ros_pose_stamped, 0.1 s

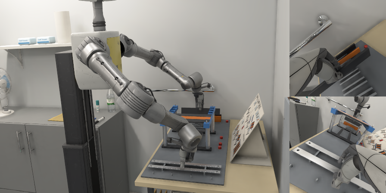R 463 -162 37, -21 2 -98, 10 99 0, 18, tips 16 26 122, 17 75 124, 7 47 81, -11 44 71. L 537 519 122, -1 -18 -98, -12 -98 18, 3, tips 17 -40 134, 24 -60 135, 7 -59 135, -11 -58 131. Base. Camera 578 -1435 687, -21 95 -23, 98 20 -6
right_pose: {position: {x: 0.4631, y: -0.1620, z: 0.0374}, orientation: {x: -0.052, y: -0.993, z: -0.007, w: 0.104}}
right_gripper: {position: 0.0184}
right_thumb: {thumb_x: 0.0157, thumb_y: 0.0264, thumb_z: 0.1223}
right_index: {index_x: 0.0173, index_y: 0.0754, index_z: 0.1236}
right_middle: {middle_x: 0.0066, middle_y: 0.0467, middle_z: 0.0806}
right_ring: {ring_x: -0.0109, ring_y: 0.0436, ring_z: 0.0714}
left_pose: {position: {x: 0.5368, y: 0.5193, z: 0.1223}, orientation: {x: 0.994, y: -0.059, z: 0.000, w: 0.092}}
left_gripper: {position: 0.0029}
left_thumb: {thumb_x: 0.0169, thumb_y: -0.0403, thumb_z: 0.1341}
left_index: {index_x: 0.0244, index_y: -0.0598, index_z: 0.1353}
left_middle: {middle_x: 0.0066, middle_y: -0.0590, middle_z: 0.1347}
left_ring: {ring_x: -0.0110, ring_y: -0.0580, ring_z: 0.1308}
base: {forward: 0.0000, left: 0.0000, turn_left: 0.000}

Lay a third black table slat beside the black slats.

right_pose: {position: {x: 0.4632, y: -0.1619, z: 0.0375}, orientation: {x: -0.052, y: -0.993, z: -0.007, w: 0.104}}
right_gripper: {position: 0.0187}
right_thumb: {thumb_x: 0.0154, thumb_y: 0.0263, thumb_z: 0.1223}
right_index: {index_x: 0.0173, index_y: 0.0755, index_z: 0.1237}
right_middle: {middle_x: 0.0066, middle_y: 0.0467, middle_z: 0.0808}
right_ring: {ring_x: -0.0109, ring_y: 0.0432, ring_z: 0.0715}
left_pose: {position: {x: 0.5287, y: 0.4858, z: 0.1753}, orientation: {x: 0.978, y: -0.061, z: -0.008, w: 0.200}}
left_gripper: {position: 0.0000}
left_thumb: {thumb_x: 0.0186, thumb_y: -0.0597, thumb_z: 0.1271}
left_index: {index_x: 0.0228, index_y: -0.0494, index_z: 0.1313}
left_middle: {middle_x: 0.0060, middle_y: -0.0542, middle_z: 0.1328}
left_ring: {ring_x: -0.0109, ring_y: -0.0553, ring_z: 0.1295}
base: {forward: 0.0000, left: -0.0001, turn_left: 0.000}
